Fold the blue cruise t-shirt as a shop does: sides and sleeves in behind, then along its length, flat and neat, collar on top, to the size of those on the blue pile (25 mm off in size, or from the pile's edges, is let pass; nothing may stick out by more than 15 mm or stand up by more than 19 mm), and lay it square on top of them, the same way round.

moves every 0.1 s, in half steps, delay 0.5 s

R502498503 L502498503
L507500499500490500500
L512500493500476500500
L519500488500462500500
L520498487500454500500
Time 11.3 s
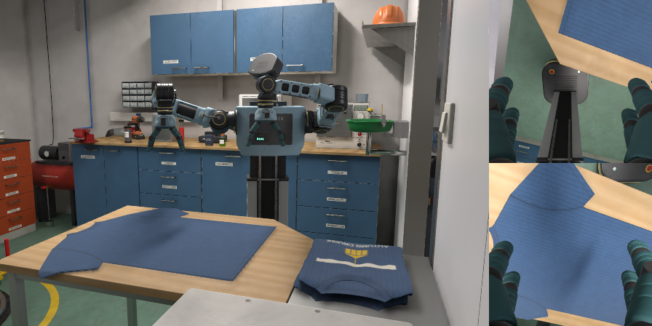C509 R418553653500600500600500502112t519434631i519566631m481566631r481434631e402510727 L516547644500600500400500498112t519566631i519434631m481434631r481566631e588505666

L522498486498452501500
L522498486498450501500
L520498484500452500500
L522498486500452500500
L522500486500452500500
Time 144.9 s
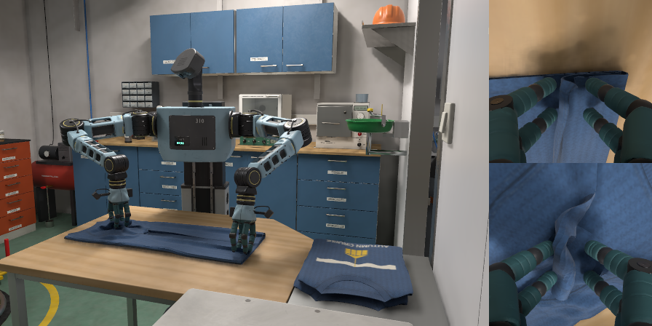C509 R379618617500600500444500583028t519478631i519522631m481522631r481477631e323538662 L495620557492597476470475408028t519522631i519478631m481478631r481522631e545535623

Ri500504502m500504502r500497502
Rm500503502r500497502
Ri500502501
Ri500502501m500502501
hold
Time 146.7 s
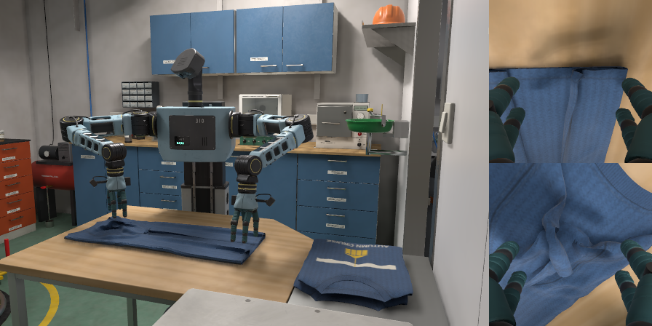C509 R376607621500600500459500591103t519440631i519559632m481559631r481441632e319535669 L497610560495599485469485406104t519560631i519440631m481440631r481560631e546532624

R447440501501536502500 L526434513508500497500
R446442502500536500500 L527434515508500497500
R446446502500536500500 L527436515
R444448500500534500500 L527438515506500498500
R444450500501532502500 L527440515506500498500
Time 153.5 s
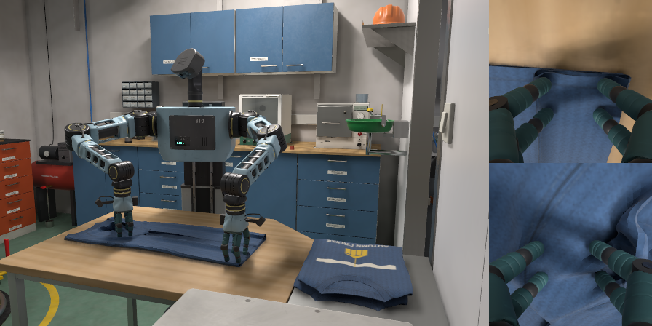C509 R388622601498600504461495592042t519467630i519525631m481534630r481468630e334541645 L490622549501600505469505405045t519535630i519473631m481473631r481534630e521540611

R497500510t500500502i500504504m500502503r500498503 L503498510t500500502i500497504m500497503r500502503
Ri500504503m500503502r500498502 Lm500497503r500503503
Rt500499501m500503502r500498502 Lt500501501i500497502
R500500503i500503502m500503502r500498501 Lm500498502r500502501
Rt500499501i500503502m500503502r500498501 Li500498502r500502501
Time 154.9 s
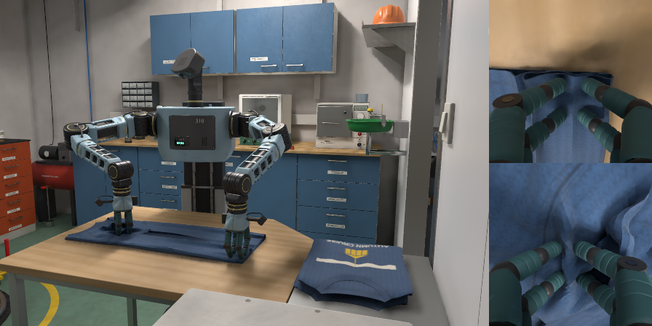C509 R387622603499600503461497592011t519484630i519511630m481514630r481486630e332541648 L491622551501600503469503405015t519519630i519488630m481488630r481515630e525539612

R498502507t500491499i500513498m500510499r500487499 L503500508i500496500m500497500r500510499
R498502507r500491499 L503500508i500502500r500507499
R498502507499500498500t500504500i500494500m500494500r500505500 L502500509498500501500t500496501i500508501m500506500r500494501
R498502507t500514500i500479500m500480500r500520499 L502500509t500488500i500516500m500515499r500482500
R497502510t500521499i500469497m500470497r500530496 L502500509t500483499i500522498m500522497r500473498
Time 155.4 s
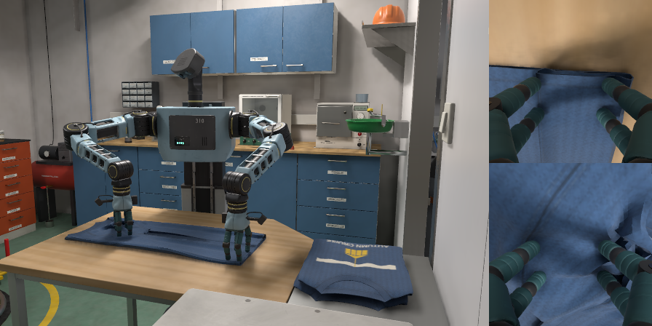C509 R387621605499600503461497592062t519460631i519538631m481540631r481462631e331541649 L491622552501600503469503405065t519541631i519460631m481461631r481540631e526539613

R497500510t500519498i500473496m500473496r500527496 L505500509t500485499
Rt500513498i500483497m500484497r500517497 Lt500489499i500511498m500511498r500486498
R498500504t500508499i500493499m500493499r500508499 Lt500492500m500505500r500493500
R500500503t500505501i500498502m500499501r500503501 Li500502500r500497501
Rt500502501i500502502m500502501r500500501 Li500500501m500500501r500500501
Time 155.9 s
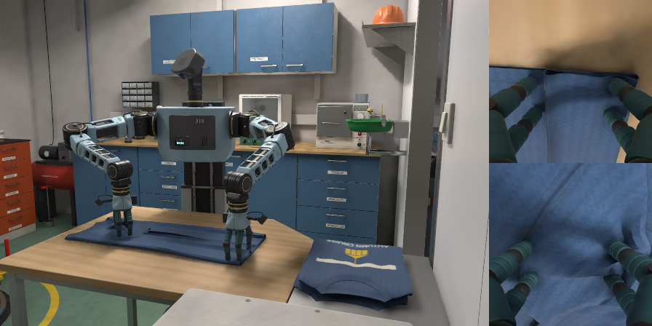C509 R386622606499600502461498592067t519458631i519541630m481542631r481459631e330541650 L492622553501600502469502405066t519543631i519461631m481463631r481542631e528538613

Rt500501501i500502502m500502502r500499502 Lm500500501
Lt500499501i500499501m500499501r500501501
Ri500502501m500502501 L500500503i500499501
hold
Rt500500501r500500501
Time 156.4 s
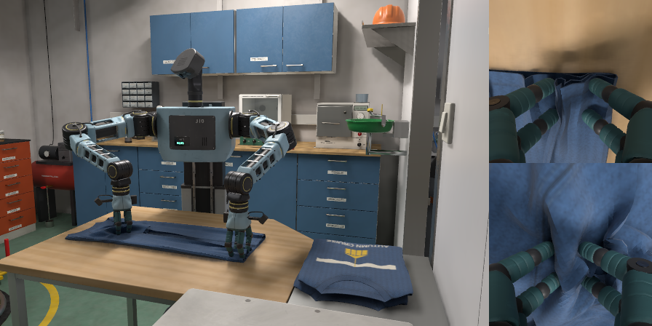C509 R386622607500600502461498592021t519478629i519516628m481518628r481483628e330541651 L492622554501600502469502405030t519525630i519478629m481480629r481520629e530538614

R501498502i500502501m500501501r500499501 L500498503
R501486502497502500500t500493502i500510502m500509502r500491502 L498490501498500501500t500507501i500493501m500492502r500508502
R503470500494504499500t500479502i500525503m500523503r500476502e494484505 L498478501496500501500t500520501i500479501m500478502r500522502
R503452500494506499500t500470500i500533501m500532501r500467500e494478505 L499466498t500528500i500471501m500469501r500531501
R504440502497506500500t500476499i500528499m500526499r500472499e492474506 L499458498t500523499i500475499m500474499r500526499
R498432504500510500500t500487498e489476511 L499452498i500485499
R489430506500514500500r500493499e487474516 L500448500
R477432510500520500500e481474525 L504444505t500501500
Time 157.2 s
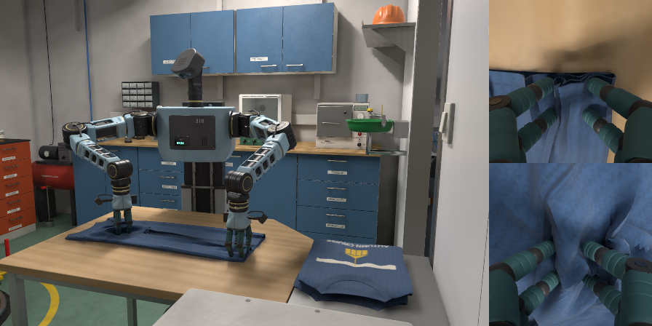C509 R386621607500600502461498592027t519476631i519520631m481522631r481480631e330541651 L492622554501600502469502405033t519525631i519476631m481478631r481522631e530538614

R467434513500524500500i500501500 L511442507
R458440518502528499500m500501500 L514440512
R452444520502530499500 L520440515
R446450522502530499500 L523442520
R443452522501532502500 L527444522
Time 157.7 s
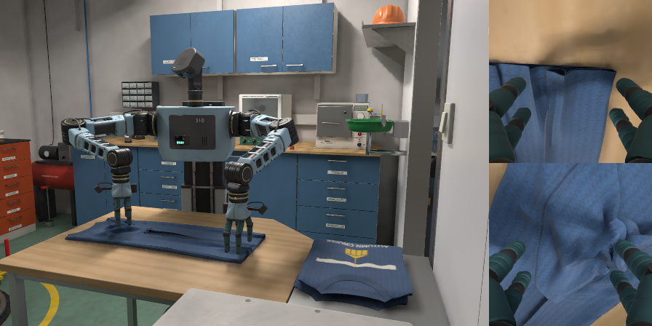C509 R386610607500600499466500594091t519446631i519553631m481553631r481447632e327536653 L492614553500600500469500405092t518554631i519447631m481447631r481553631e532534615

R442456523501532502500 L529444523
R442458523501532502500 L531446527
R442462523501532502500 L534450527
R442464523501530502500 L534452527e528476526
R443466522501530502500 L533456525
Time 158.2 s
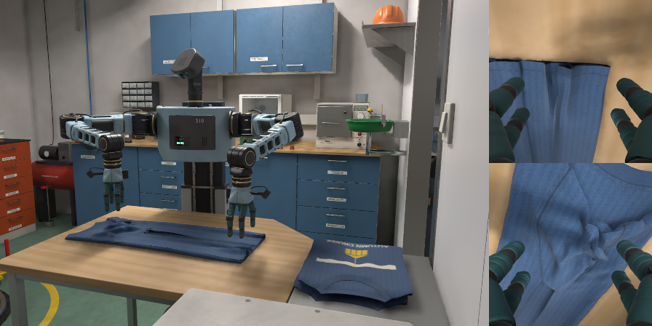C509 R377597610501600499485501599093t519446631i519555631m481554631r481446631e322532663 L495602555500600499469500405093t518554631i519446631m481446631r481554631e537529618

R445468520500528500500 L530458525
R449470520500526500500 L529462523
R454474519500524500500 L526464523
R460476517501522502500 L523468520
R467480513501518502500 L519474518
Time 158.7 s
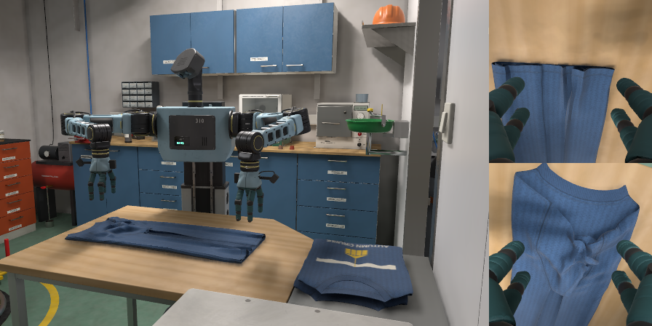C509 R365589614500600500508500600093t519446631i519555631m481554631r481446631e318530675 L501591560500600499469499405093t518554631i519446631m481446631r481554631e544524623

R477488510501512502500 L514482512
hold
hold
R500498503
hold
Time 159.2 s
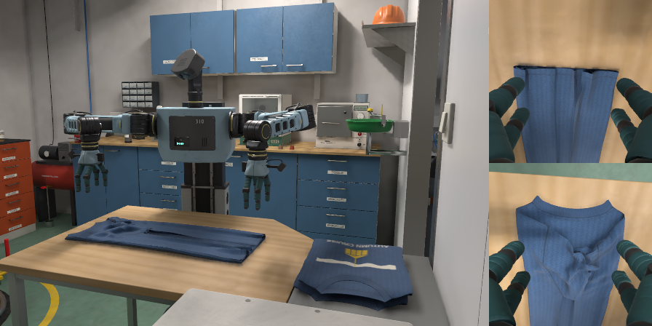C509 R355583618501600499526501597093t519446631i519555631m481554631r481446631e316531685 L507583564500600499469500405093t518554631i519446631m481446631r481554631e550522628

hold
hold
B500500499
B504499489
B511498471
B518498454
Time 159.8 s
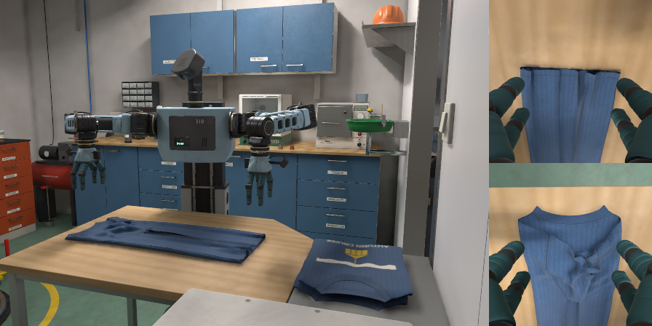C509 R352581619500600500531500595093t519446631i519555631m481554631r481446631e316531687 L509581566500600500469500405093t518554631i519446631m481446631r481554631e551521630

B520497447
B519497451
B513498465
hold
hold
hold
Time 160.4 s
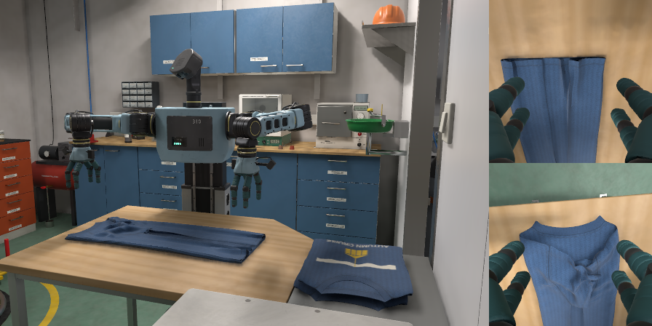C509 R344581623500600500539500592093t519446631i519555631m481554631r481446631e314531692 L495581556500600500460500408093t518554631i519446631m481446631r481554631e544521619

hold
hold
hold
hold
hold
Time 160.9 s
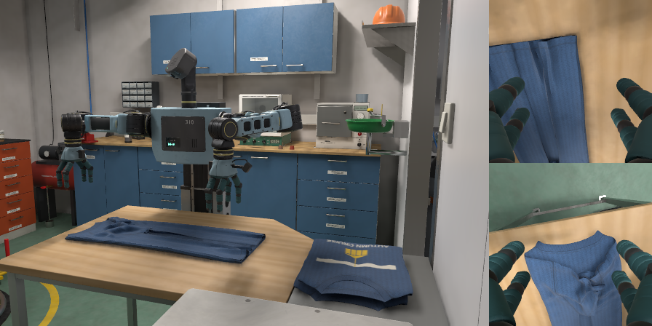C509 R337581628500600500547500588093t519446631i519555631m481554631r481446631e313531701 L482581548500600500453500412093t518554631i519446631m481446631r481554631e534521604

hold
hold
hold
hold
hold
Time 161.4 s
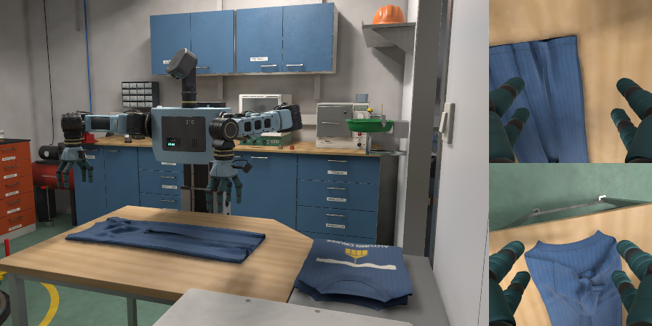C509 R337582627500600500547500589093t519446631i519555631m481554631r481446631e313531700 L482581548500600500453500412093t518554631i519446631m481446631r481554631e534521604

R508502501500492500500t500509500i500492500m500492500r500507500 L504502505t500492500i500508500m500509500r500491500
R516506500500486500500t500512500i500488500m500488500r500511500 L505508506500498500500t500488500i500511500m500512500r500488500
R523510500500478500500t500512500i500489500m500488500r500511500 L506512508t500489500i500511500m500512500r500488500
R527514499500474500500t500512500i500489500m500489500r500511500 L508514507t500489500i500511500m500512500r500488500
R530514499500470500500t500512500i500489500m500488500r500511500 L509516508500496500500t500489500i500511500m500512500r500488500
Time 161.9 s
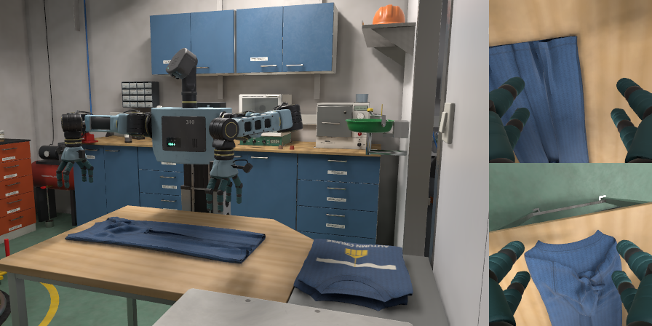C509 R337582627500600500546500589093t519446631i519555631m481554631r481446631e313531700 L482581548500600500453500412093t518554631i519446631m481446631r481554631e534521604

R533516500500468500500t500512500i500488500m500488500r500511500 L509518508t500488500i500511500m500512500r500488500
R536516500500466500500t500512500i500488500m500488500r500512500 L509520511500496500500t500488500i500512500m500512500r500488500
R538518500500462500500t500512500i500488500m500488500r500512500 L509520511t500488500i500512500m500512500r500488500
R540520499499460498500t500505500i500488500m500488500r500512500 L509520511500496500500t500494500i500512500m500511500r500489500
R542520498499458498500t500505500i500494500m500494500r500506500 L510522510t500494500i500506500m500505500r500495500
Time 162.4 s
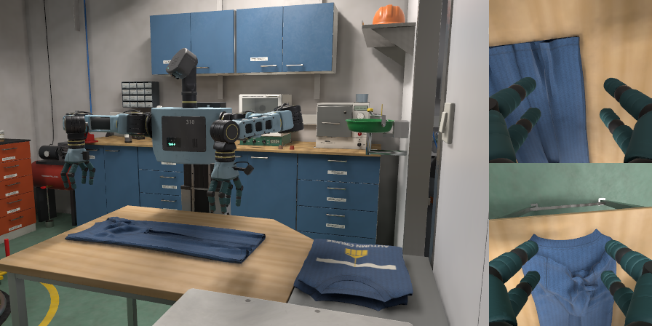C509 R340583627500600500535500594063t519462631i519541631m481541631r481459631e312531699 L483583549500600500454500411064t519539631i519459631m481461631r481539631e535522604

R542522498500458500500t500501500 L511524511500494500500i500506500m500504500r500496500
R543522499500458500500t500505499i500494498m500495498r500506498 L511524511t500495499i500505499m500505499r500495499
R544522498500456500500t500501500i500498500m500499500r500502500 L510524513498496501500t500499500i500502500m500501500r500499500
R546522497499454498500t500504499i500493498m500493498r500508498 L511524511498496501500i500501500
R547524499499452498500t500499500i500500501m500500501r500500501 L511526514500494500500m500499500r500501500
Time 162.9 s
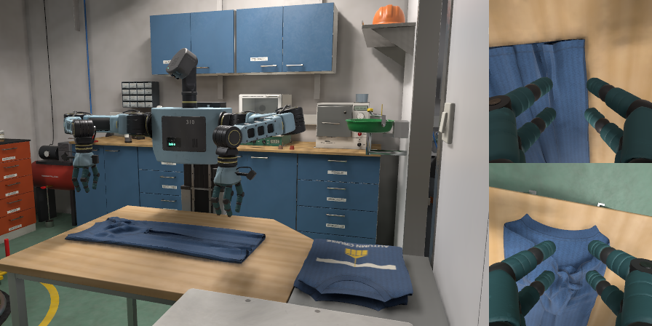C509 R348587626500600500510500599030t519478631i519524631m481523631r481476632e312531695 L484588550500600500456500410032t519524631i519476632m481477631r481523631e537523605

R547524499499452498500r500499500 L511526514
R547524499500454500500i500502501m500502501 L511526511500494500500
R547524499500454500500r500499500e505502458 L511526511
R547524499500452500500e508500455 L511526511500496500500
R546522497499452498500 L511526514500496500500
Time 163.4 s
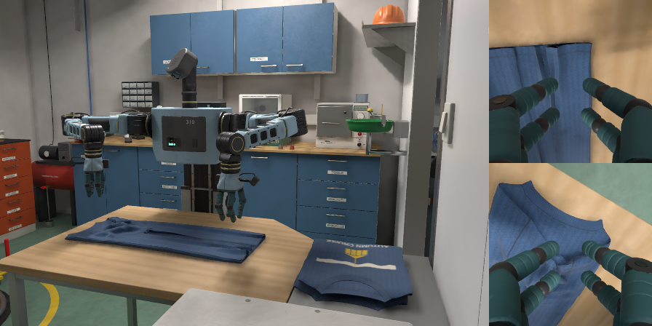C509 R356592625500600500479500598020t519482631i519518630m481518630r481482631e312532688 L486593552500600500459500409024t519520631i519480631m481480631r481520631e539525607

R544522498500454500500 L511526514500496500500
R544522498500456500500 L511526514500494500500
R544522498500456500500 L510524513
R544522498499456498500 L509524511500496500500
R542522498499458498500 L509522511500496500500
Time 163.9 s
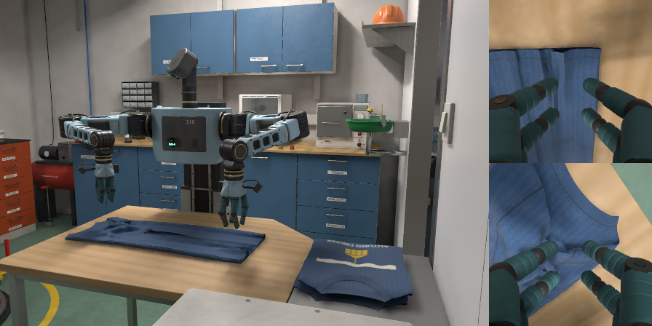C509 R366597624500600500448500585023t519480631i519520631m481520631r481480631e313533680 L489598554500600500462500407024t519520631i519480631m481480631r481520631e541527608

R538520500499460498500 L510522510
R536518500499464498500 L509520511498496501500
R534518498500466500500 L509518511498496501500
R532516498500468500500 L507516509500496500500
R530516499500470500500 L507516509
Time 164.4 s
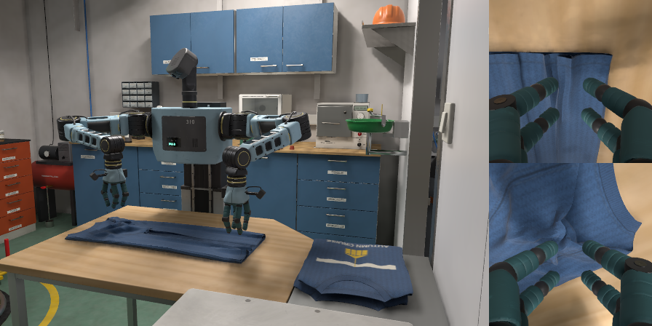C509 R375602623499600500424499565023t519480631i519520631m481520631r481480631e316535671 L491604557500600500465500406024t519520631i519480631m481480631r481520631e542529610

R527514499499472498500 L506514508500498500500
R523512500499476498500 L505512506500498500500
R516506500500484500500 L504508505
R507502502500492500500 L501504504500498500500
hold
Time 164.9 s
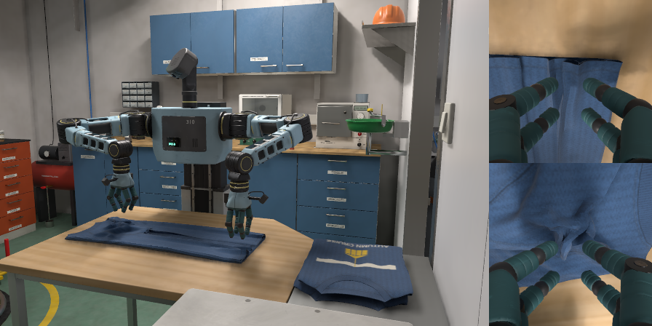C509 R382606623499600500410499543023t519480631i519520631m481520631r481480631e319537664 L493608558500600500468500405024t519520631i519480631m481480631r481520631e544530611

R500500503
L500498503
hold
R501504504502500499500e500494497 L500502503t500502500i500498500m500498500r500502500
R501510507506500498500 L498508501
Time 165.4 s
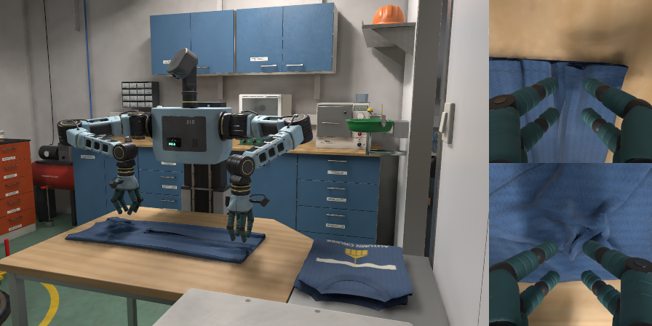C509 R386608622500600500405500531023t519480631i519520631m481520631r481480631e321538659 L494610559500600500469500405024t519520631i519480631m481480631r481520631e544531612

R503518513510500497500 L497516500
R504524518515500496500 L496524498
R503528520516500495500 L495528497e487502487
R503532523518500494500 L493530495e486502483
R503534523518500494500 L493532495e485502484
R506534523518500494500 L495532497
R504530522518500494500 L495528497
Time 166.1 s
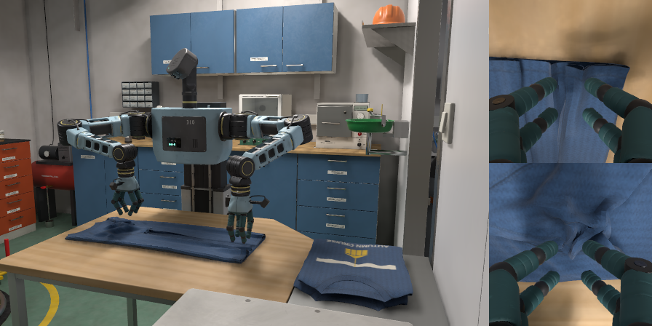C509 R386609623501600503405500531023t519480631i519520631m481520631r481480631e321538659 L493611559500600500469500405027t519522631i519478631m481478631r481522631e544531611

R505526519516500495500 L498524497
R501520514512500496500 L498518497
hold
R499504506
L500500503
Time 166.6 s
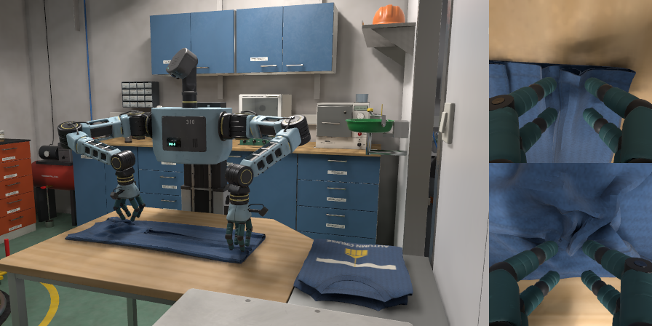C509 R387616628505599515405500531023t519480631i519520631m481520631r481480631e322541658 L492618558500600500469500405028t519522631i519478631m481478631r481522631e541532608

hold
hold
hold
hold
Rt500503500i500496500m500496500r500503500 Lt500496499i500504499m500503500r500497500
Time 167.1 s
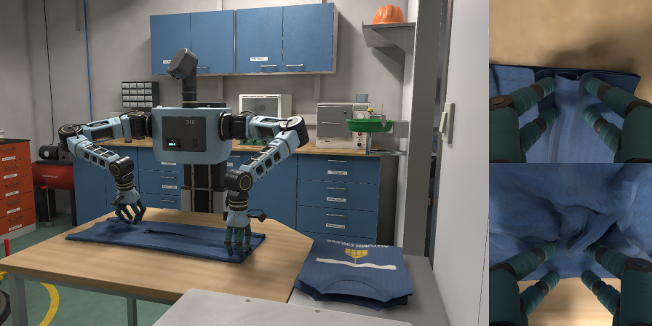C509 R388619630507597523405500531023t519480631i519520631m481520631r481480631e323543658 L492622557500600500469500405028t519522631i519478631m481478631r481522631e540533607

Rt500504500i500494500m500494500r500505500 Lt500494500i500506500m500505500r500495500
Rt500504500
Rt500504500i500494500m500494500r500505500 Lt500495500i500505500m500505500r500495500
Rt500504500i500494500m500494500r500505500 Lt500495500i500505500m500505500r500495500
Rt500504500i500494500m500494500r500505500 Lt500495500i500505500r500495500
Rt500504500i500494500m500494500r500505500 Lt500495500i500505500m500505500r500495500
Rt500504500i500494500m500494500r500505500 Lt500494500i500505500m500505500r500495500
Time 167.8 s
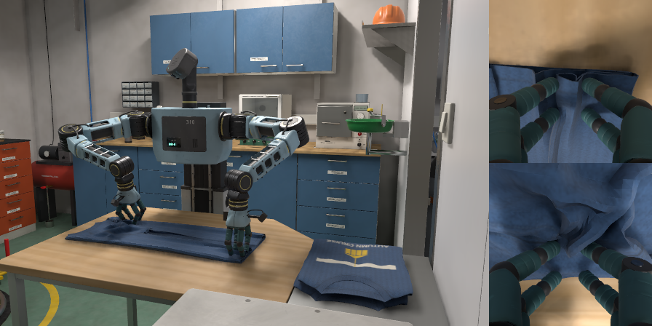C509 R388619630507597523405500531017t519483631i519516631m481516631r481483631e323543658 L492622557500600500469500405020t519518631i519482631m481481631r481519631e540533607

Rt500504500i500494500m500494500r500505500 Lt500494500i500506500m500505500r500495500
Rt500504500i500494499m500494499r500505500 Lt500494500i500506500m500505500r500495500
Rt500505500i500493499m500494499r500505500 Lt500493499i500507499m500506500r500494500
Rt500504499i500496498m500495499r500506499 Lt500498499i500509499m500506500r500493500
Rt500501499i500497498r500507499 Li500505498m500507499r500492499
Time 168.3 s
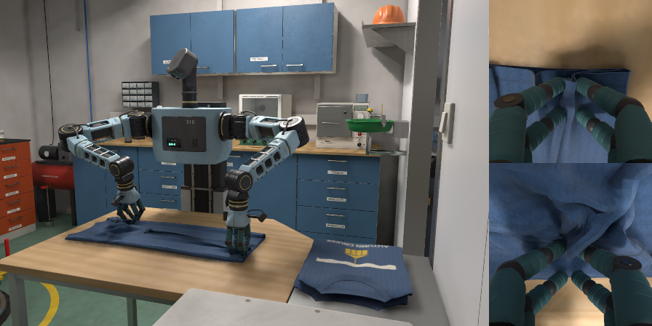C509 R388619630507597523405500531003t519489631i519508631m481508631r481490631e323543658 L492622557500600500469500405007t518511631i519488631m481487631r481513631e540533607

Rt500505498i500493497m500494498r500505498 Lm500509498r500496498
Rt500509496i500485493m500487493r500512493 Lt500494498i500509496m500508497r500492497
Rt500514494i500479489m500480488r500519489 Lt500489496i500517493m500515493r500485493
Rt500516493i500476487m500477487r500522488 Lt500485493i500523489m500521489r500478489
Rm500478487 Lt500484492i500526487m500523487r500475487
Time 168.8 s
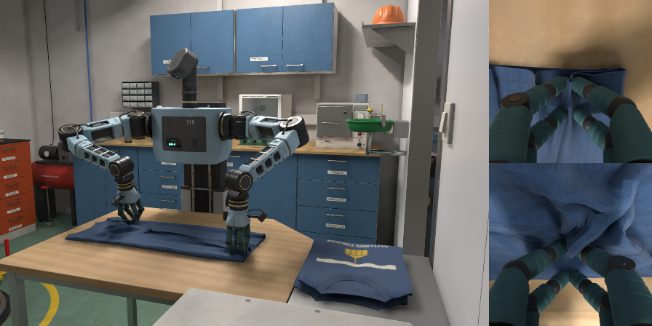C509 R388619630507597523405500531000t519490632i519507633m481505633r481492632e323543658 L492622557500600500469500405003t518509633i519490634m481489633r481510633e540533607

Lr500476487
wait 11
R498482497 L500492500
R497462492 L499486496
R494442487 L498478494
R492432483 L497474492
R490426477 L497470490
R488420471 L497466487
R485416461 L495464484
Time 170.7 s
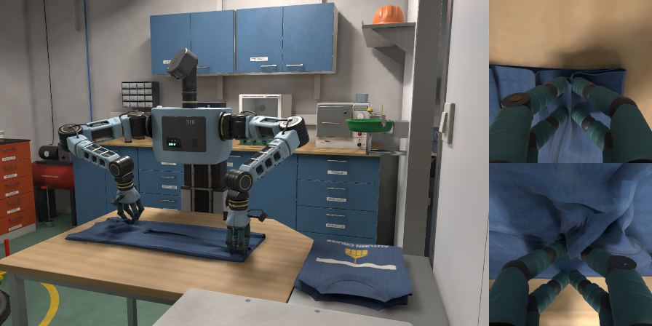C509 R388618630507597523405500531000t519491632i519506632m481504632r481493632e323543658 L492621557500600500469500405001t518508632i519491633m481491633r481509632e540533607

R480416452 L494464482
R477418442498500501500 L493466478
R475420433 L493468475
R472426423494500502500 L491470469
R470430417492500503500e521468471 L490472467
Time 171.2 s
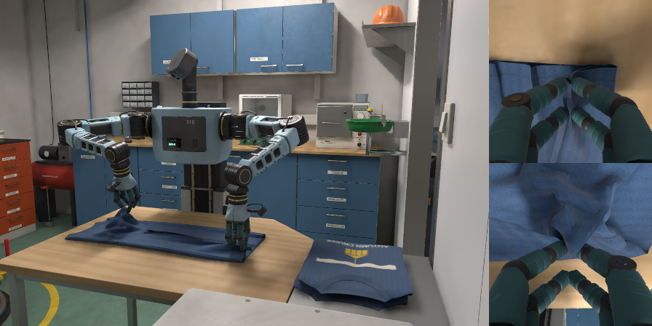C509 R386604625507597522405500531000t519491632i519506632m481504632r481493632e322538658 L491616554500600500469500405001t518508632i519491633m481491633r481508632e540532607

R468440411490500503500e524470469 L489476463500500500500
R467446409488500504500e523470471 L489478463
R466458405484500505500 L489484460
R466468405482500506500 L488488459
R467480406478500507500 L488492459497500500500
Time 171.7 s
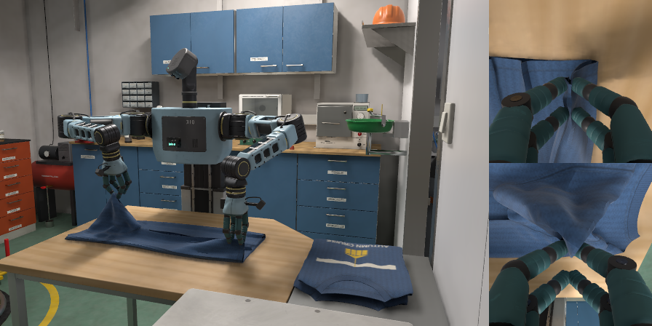C509 R381588612507598521405500531000t519491632i519506632m481504632r481493632e323531656 L490609549500600500469500405001t518508632i519491633m481491633r481508632e537530605

R467490409476500509500 L488498461496500501500
R468500411473500508500 L489502463493500501500
R469506415473500508500 L490506467493500501500
R473512420473500508500 L491508469491500502500
R473516427473500508500 L491510472491500502500
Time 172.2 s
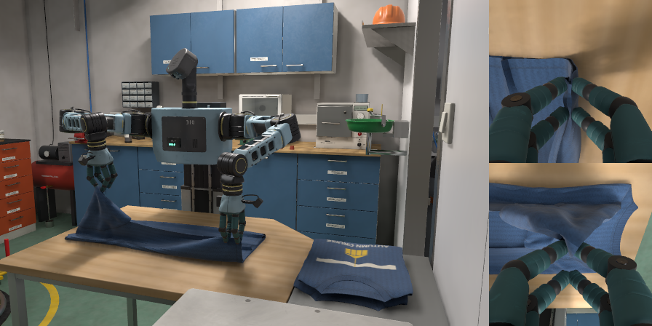C509 R374578592504599513405500531000t518491632i519506632m481504632r481493632e328526649 L487606541500600501469501405001t518508632i519491633m481491633r481508632e532530601

R478518433475500510500 L491510476492500503500
R479518440476500509500 L493510478492500503500
R481518446478500507500 L495510481492500503500
R484516454481500505500 L495508484493500501500
R489512470
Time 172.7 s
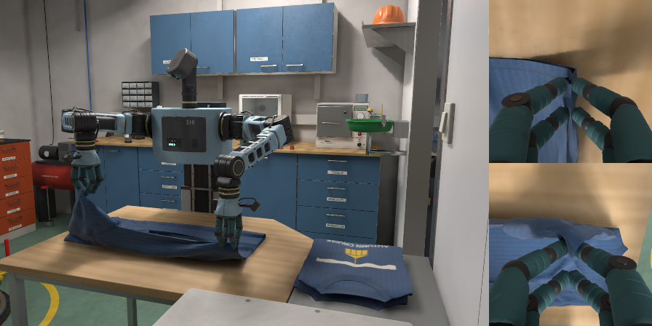C509 R368578574499600496405500531000t518491632i519506632m481504632r481493632e332526645 L485607533499600497469497405001t518508632i519491633m481491632r481508632e526531598

R493506485 L498502497497500500500
hold
hold
R500500503498500501500
hold
